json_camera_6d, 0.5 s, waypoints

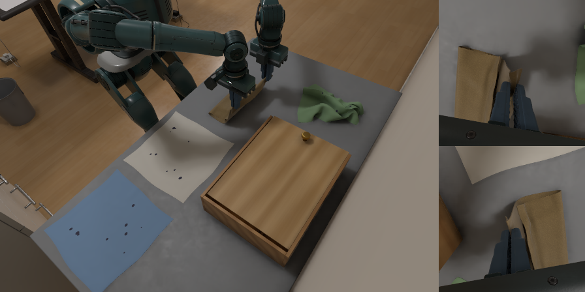R 51 -132 904, 6 58 81, -76 -50 41, 2. L 158 -236 971, 7 58 81, 77 49 -42, 7. Base. Camera 739, -6 -59 -80
{"right": {"position": [0.051, -0.132, 0.904], "rotation": [-0.646, 0.643, -0.412, -0.761, -0.499, 0.414], "gripper": 0.002}, "left": {"position": [0.158, -0.236, 0.971], "rotation": [0.640, -0.649, 0.411, 0.765, 0.491, -0.416], "gripper": 0.007}, "base": [0.000, 0.000, 0.000]}

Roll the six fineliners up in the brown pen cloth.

{"right": {"position": [0.046, -0.139, 0.902], "rotation": [-0.645, 0.639, -0.419, -0.762, -0.494, 0.419], "gripper": 0.000}, "left": {"position": [0.152, -0.243, 0.969], "rotation": [0.636, -0.648, 0.419, 0.769, 0.485, -0.417], "gripper": 0.007}, "base": [0.000, 0.001, 0.000]}
